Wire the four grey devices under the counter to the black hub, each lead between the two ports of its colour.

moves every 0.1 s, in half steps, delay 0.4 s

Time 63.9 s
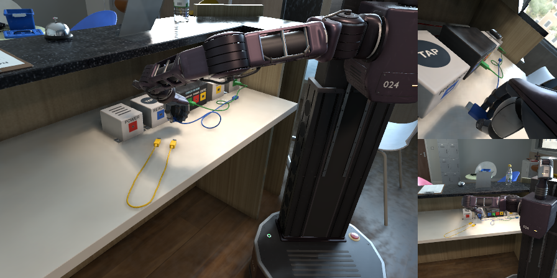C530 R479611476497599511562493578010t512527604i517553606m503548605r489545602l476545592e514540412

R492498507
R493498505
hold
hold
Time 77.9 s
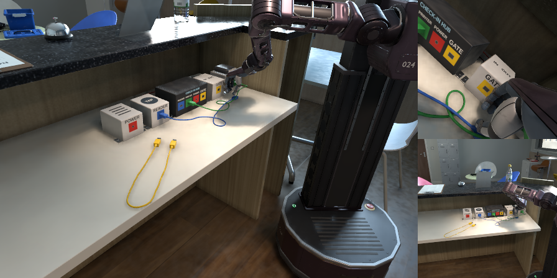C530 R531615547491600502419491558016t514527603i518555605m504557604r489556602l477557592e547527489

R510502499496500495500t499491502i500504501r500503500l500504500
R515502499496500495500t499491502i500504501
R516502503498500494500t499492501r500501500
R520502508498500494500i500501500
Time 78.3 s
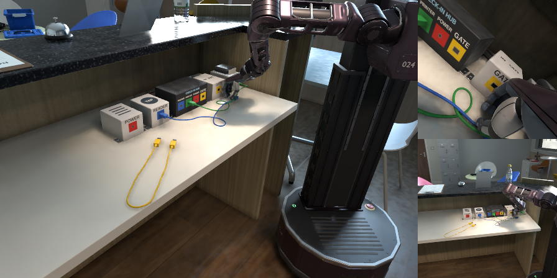C530 R531619546491600501419492559013t513529603i518554605m503556605r489556602l477557592e547530490

R519502512t499495500
R518502515497500497500
R515502514
R510502511
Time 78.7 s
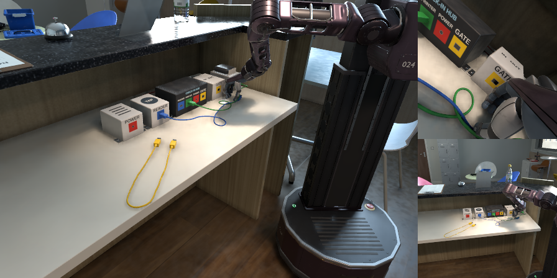C530 R533620546494600499419496559024t513521604i518559605m503558605r489559602l477561592e547530490

R507502508
Rt497499500
Rt496500501
hold
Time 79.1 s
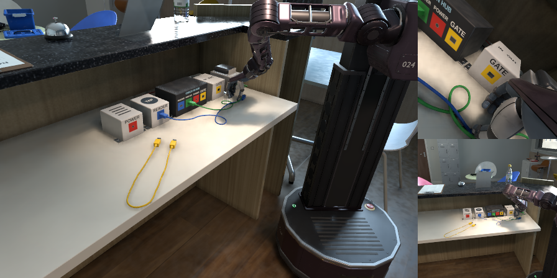C530 R536620549497600497419499559028t514518604i518559605m503558605r489559602l477561592e547533491

Rt495501500
R504490501t494501500
R507470502500498500500
R520456504500496500500t496501500
R542458505500496500500t501501499
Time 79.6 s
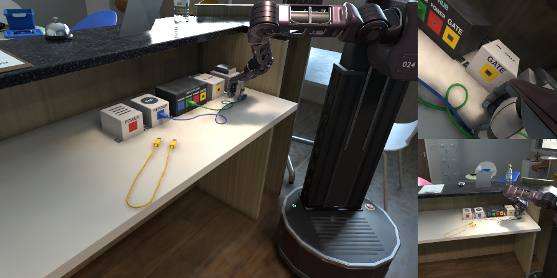C530 R537620550497600496419500559028t515518605i518559605m503558605r489559602l477561592e547534491

R553468507502496499500t503501499
R553478507502494499500t503500500
R537488504
R522494501
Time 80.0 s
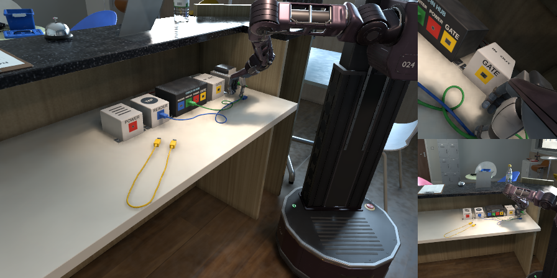C530 R538616551497600496419500558027t509519605i518559605m503558605r489559602l477561592e547531491

hold
hold
hold
R499508498499506498500
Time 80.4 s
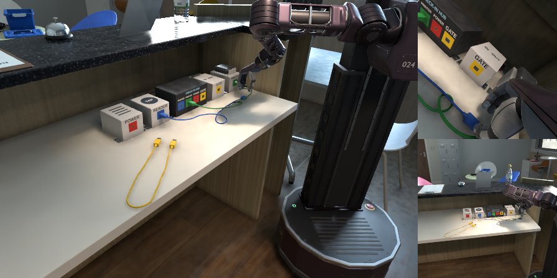C530 R548611552498600497417500555026t513520605i518559605m503558605r489559602l477561592e547532491

R495516498497512499500
R492526494498516501500
R492530494500516500500
R495532493500512500500
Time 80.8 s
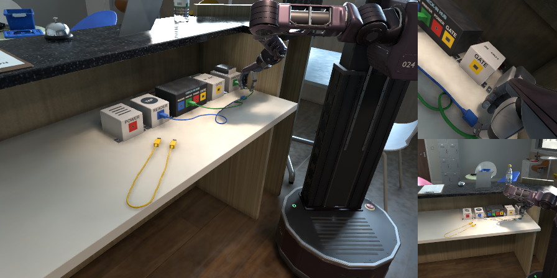C530 R548611552498600497417500555026t513520605i518559605m503558605r489559602l477561592e547533492

R498528494
R501522496
R501514497
R499506498
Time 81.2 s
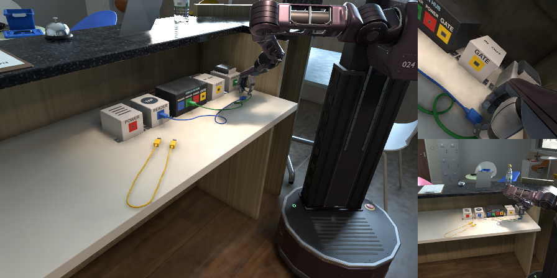C530 R547615551498600496422501563026t513520605i518559605m503558605r489559602l477561592e547533491

R501502497
Rl500500499
Rt500506500i500495500m500496500r500495500l500496499
Rl500495500
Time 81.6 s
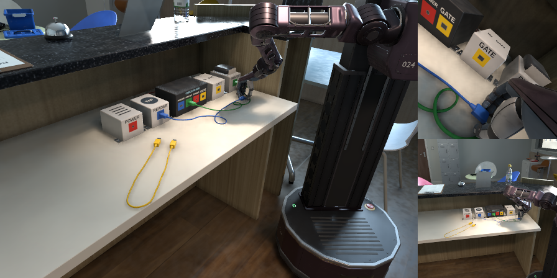C530 R546620551498600496424501565026t513520605i518559605m503558605r489559602l477561592e547535492

Rt500506500i500495500m500496500r500495500l500495500
Rt500506500i500495500m500496500r500495500l500495500
Rt500506500m500496501r500495500l500495500
Rt500501499i500500499m500495500r500495500l500495500
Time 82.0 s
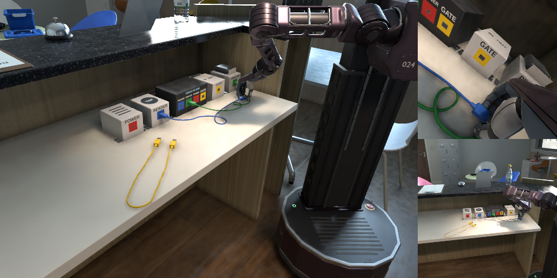C530 R546621551498600496424501565024t513521605i518558605m503558605r489558602l477560591e547535492

Rt500507498i500495499m500498499r500495500l500494500
Rt501513496i500492498m500497498r500496500l501495500
Rt501518495i499490498m500496498
Ri499490497
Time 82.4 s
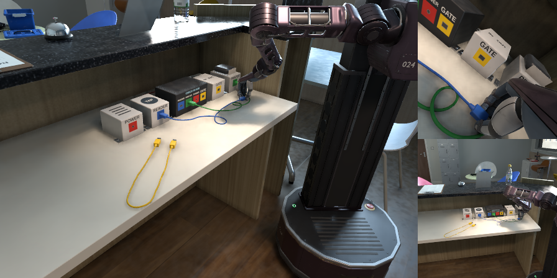C530 R546620551498600496424501565015t513525606i518553606m503553606r489551602l476554592e547535492

Rt501517495l500499500
hold
hold
R503476501
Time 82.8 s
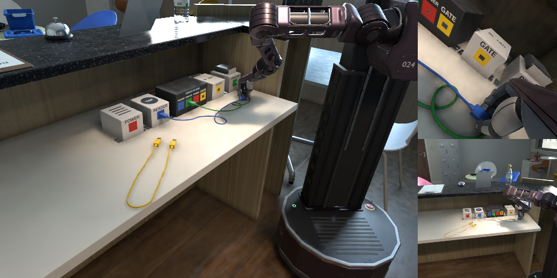C530 R546621551498600496424501565013t513526605i518553606m503552605r489546602l477548592e547535492

R504452501500498500500
R497430486500488500500
R491424467500476500500e503450465
R482436449501466502500
R481458439500462500500
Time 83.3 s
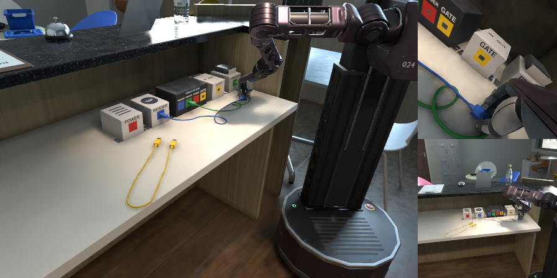C530 R546619551498600496424501565013t512527605i517553606m503553605r489546602l477547592e547534492

R482476430500460500500
R487482426500460500500
R494488422500460500500
R501494417498460501500
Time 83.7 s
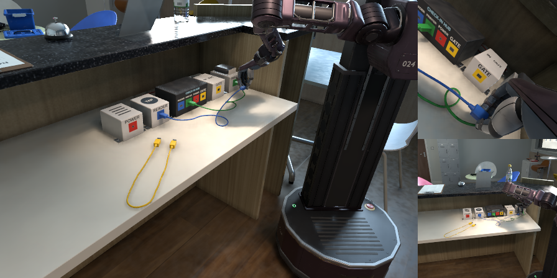C530 R544606546498600496416500554013t512527605i517553606m503553605r489546602l477547592e547525486

R508502413498460501500
R512512413500460500500
R513536421500466500500
R511556439498474501500
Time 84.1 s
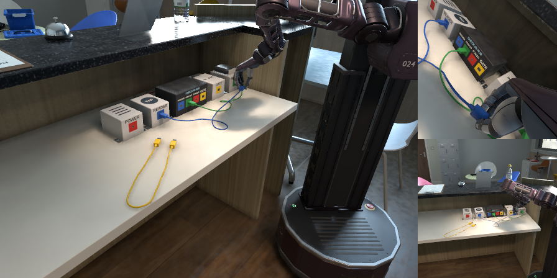C530 R541602532499600496404501529013t512527605i517553606m503553605r489546602l477547592e549518480

R507560466498486501500
R504548486
R503526497
R502510499500500500500
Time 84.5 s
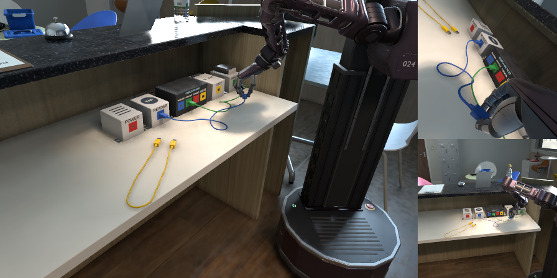C530 R542605515500600496400500503013t512527605i517553606m503553605r489546602l477547592e551514476

hold
hold
hold
R502508499
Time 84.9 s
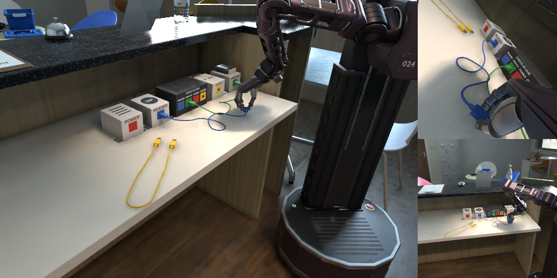C530 R543615511500600495400500496013t512527605i517553606m503553605r489546602l477547592e549520479

R504518499
R502522499
R502518499
R502514499
R501510497
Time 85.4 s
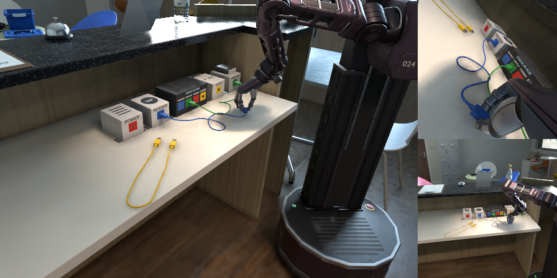C530 R543615511500600496400500496013t512527605i517553606m503553605r489546602l477547592e549520480

hold
hold
R502500499
hold
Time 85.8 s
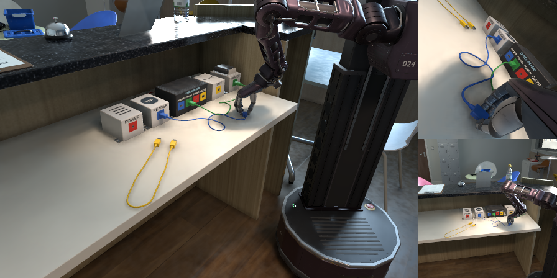C530 R543619511500600495400500496013t512527605i517553606m503553605r489546602l477547592e548523482

hold
Rt501509498i500495499m500498499
Rt501500500i500499500m500499500
Rt500498500i500502500m500502500r500502500l500502500
Rt500496500i500504500m500504500r500505500l500505500
Rt500492499i500508499m500508500r500512500l500510500
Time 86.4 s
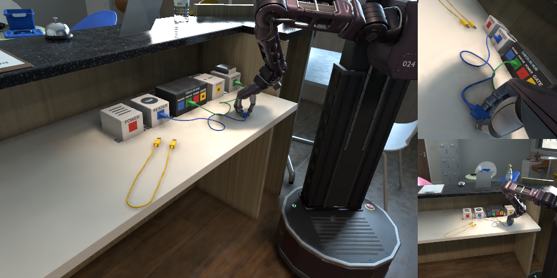C530 R543620511500600495400500496013t512527605i517553606m503553605r489546602l477547592e548524482

Rt500494499i500505499m500505500r500511500l500509500
Rt500497499i500502499r500508500l500508500
Ri500499500m500499500l500505500
R503488501t500501500
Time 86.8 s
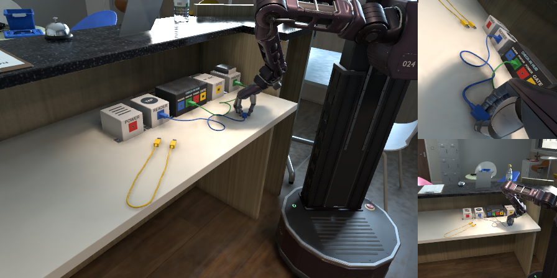C530 R543620511500600495400500496020t512523605i518556606m503556606r489549602l477551592e548524482

R501470504
R501448504
R500430506
R498416507e519442468
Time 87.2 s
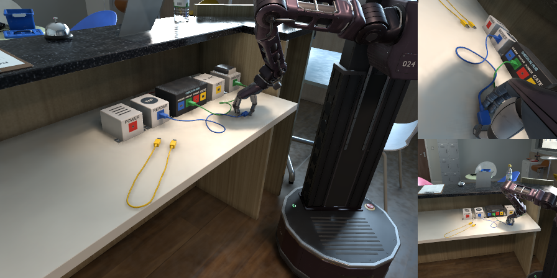C530 R543620511500600495400500496028t513519604i518560605m503559606r489559602l477560592e548524482

R495406510e523438469
R494404508
R494410508e529438473
R494426506e527442486
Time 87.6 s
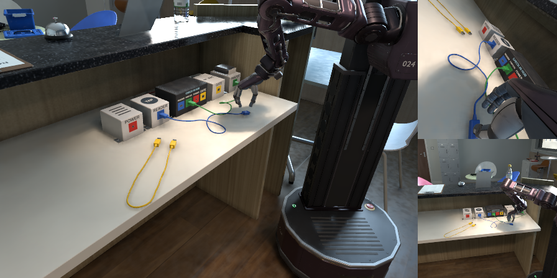C530 R542609512500600496400500496026t513520604i518559605m503559606r489559602l477561592e549518478

R496444506
R497466503
R500486500
hold
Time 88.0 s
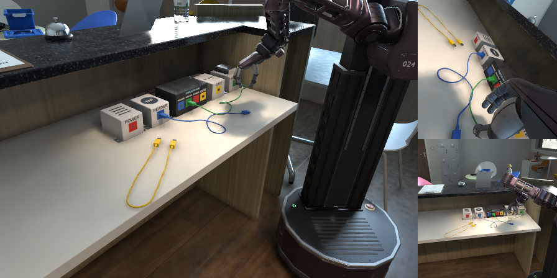C530 R541591514500600496400500496026t513520604i518559605m503559606r489559602l477561592e554506471

hold
B501499500
B504497500
B510492500
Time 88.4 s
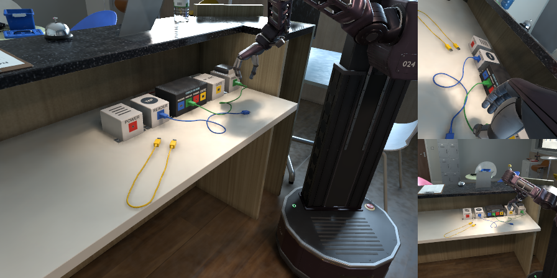C530 R540585514500600496400500496026t513520604i518559605m503559606r489559602l477561592e557500470

B517486499
B524479499
B530474499
B536469499
B541465499
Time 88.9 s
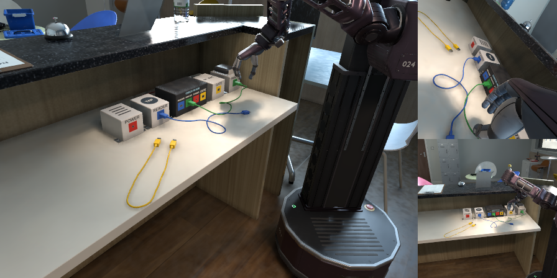C530 R539585513500600495400500496026t513520604i518559605m503559606r489559602l477561592e556500468

B545462499
B548459499
B551457499
B553455499
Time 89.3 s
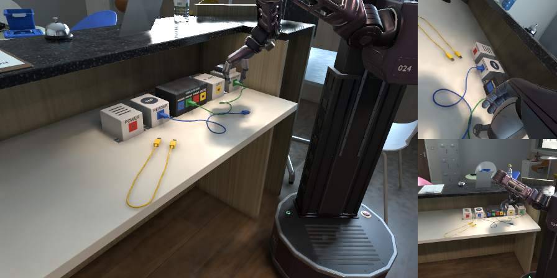C530 R528586500500600495400500497026t513520604i518559605m503559606r489559602l477561592e545500456

B552455499
B552455499
B551457499
B549459498
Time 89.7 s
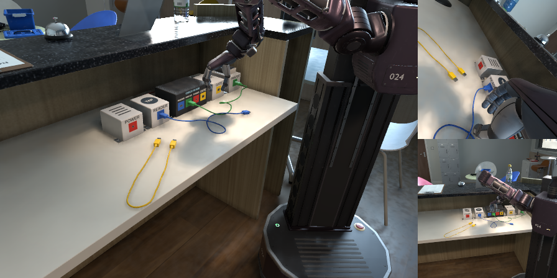C530 R508586477500600495400500497026t513520604i518559605m503559606r489559602l477561592e522500429

B546461498
B541465499
R503498503 B536469500
B530474499
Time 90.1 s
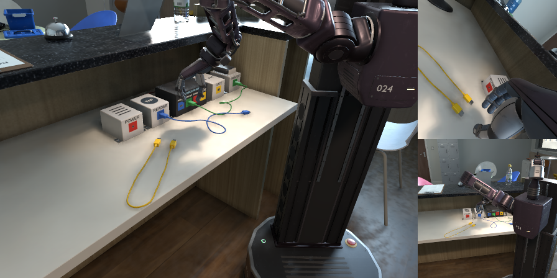C530 R491586457500600496400500497026t513520604i518559605m503559606r489559602l477561592e508500413

B525479499
B518485499
B511491500
hold
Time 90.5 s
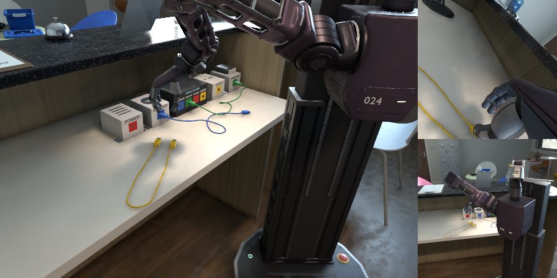C530 R476586439500600496400500498026t513520604i518559605m503559606r489559602l477561592e492500395

hold
hold
hold
hold
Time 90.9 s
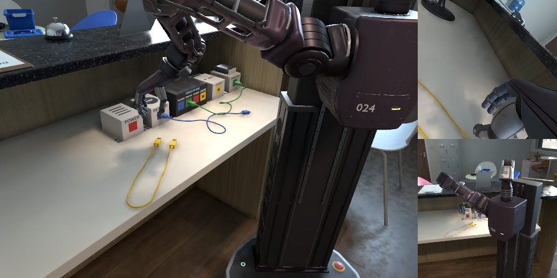C530 R469586431500600496400500498026t513520604i518559605m503559606r489559602l477561592e485500387

hold
hold
hold
B500500497
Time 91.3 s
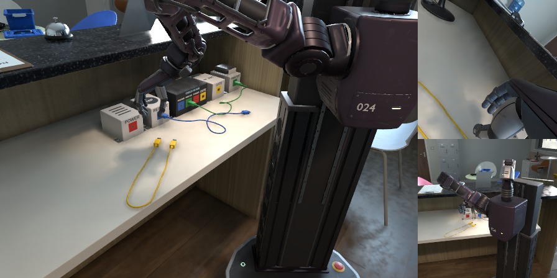C530 R469585432500600495400500498026t513520604i518559605m503559606r489559602l477561592e485500387

B500500489
B500500477
B500500466
B501500456
B501501446
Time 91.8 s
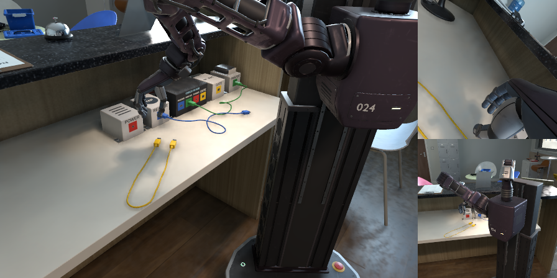C530 R469586432500600495400500498026t513520604i518559605m503559606r489559602l477561592e485500387

B501501438
B501500432
B501500427
B501500423
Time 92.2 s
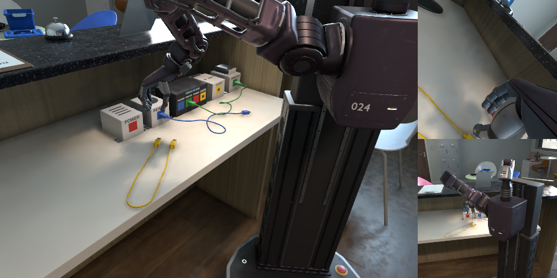C530 R470586443500600495400500508026t513520604i518559605m503559606r489559602l477561592e482500397

B501501422
B501501423
B501500425
B501500427
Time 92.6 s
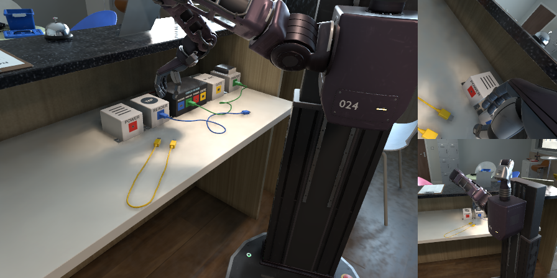C530 R477586467499600496404500528026t513520604i518559605m503559606r489559602l477561592e479500420

B501500433
B500501439
B500500449
B500500458
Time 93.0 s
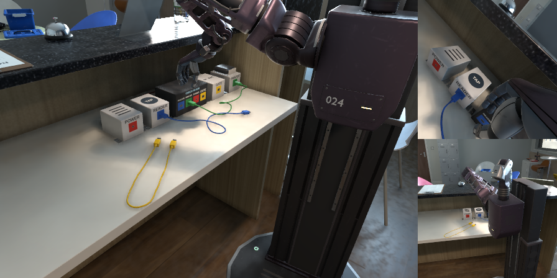C530 R491585493498600496413500549026t513520604i518559605m503559606r489559602l477561592e482500446

B501500468
B501501479
B500500490
hold
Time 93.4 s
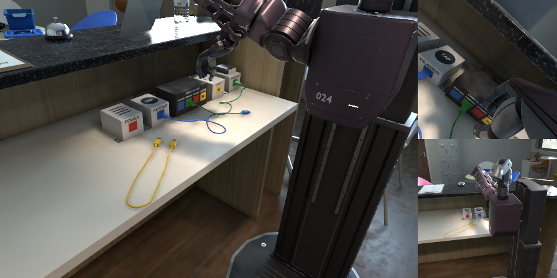C530 R506586510497600496424500565026t513520604i518559605m503559606r489559602l477561592e489500466

hold
hold
hold
R504500499500510500500
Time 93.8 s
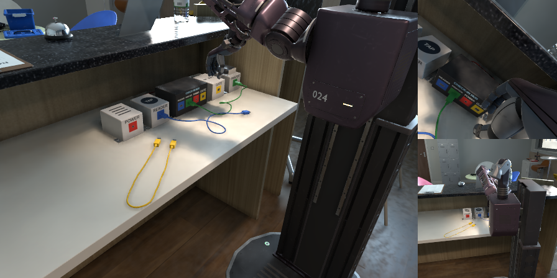C530 R513585516497600497428500570026t513520604i518559605m503559606r489559602l477561592e492500473

R504504501500524500500
R507506502500538500500
R509508501500548500500
R511508502501556502500
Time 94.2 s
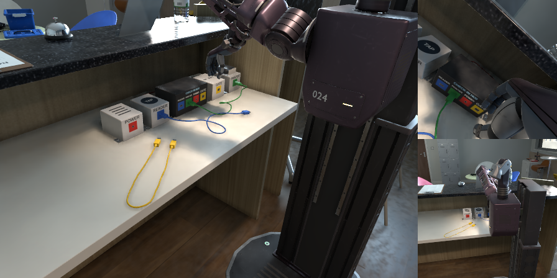C530 R512586516497600497428500570026t513520604i518559605m503559606r489559602l477561592e492500473

R511508502501560502500
R513510502500564500500
R513510502500564500500
R511510502501564502500e498490482
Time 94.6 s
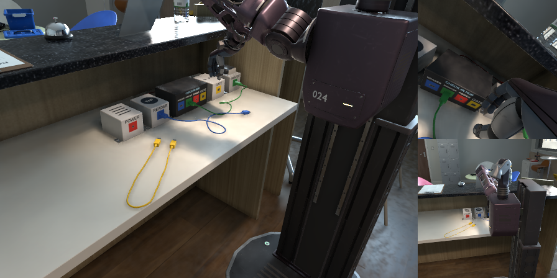C530 R514587516496600497446500584026t513520604i518559605m503559606r489559602l477561592e491499470

R511510502501564502500
R513510502498564501500
R515510501500564500500
R513510500501564502500
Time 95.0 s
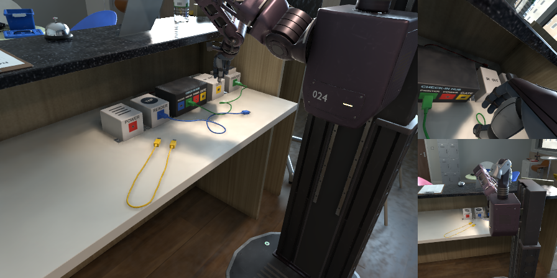C530 R516589517495600499486500599026t513520604i518559605m503559606r489559602l477561592e490497466

R514512497501564502500
R516510497500564500500
R518510498500564500500
R518510496500564500500
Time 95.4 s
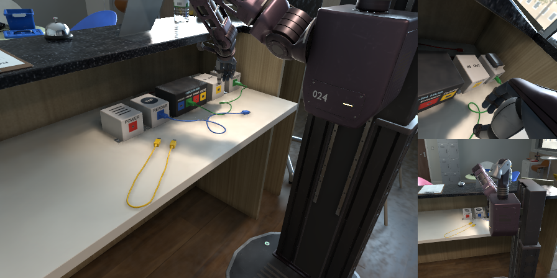C530 R518591518494600501530501595026t513520604i518559605m503559606r489559602l477561592e489496463

R519512493500564500500
R519510493502562499500
R520510491502562499500
R522510490500564500500
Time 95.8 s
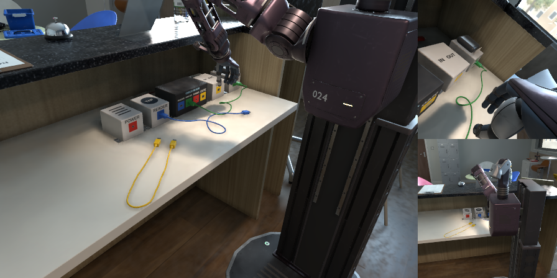C530 R521593518494600505568501573026t513520604i518559605m503559606r489559602l477561592e488497462

R524510490500564500500e500522525
R524510490500564500500e497526522
R523510488502562499500e501526527
R523510486502564499500e505524532
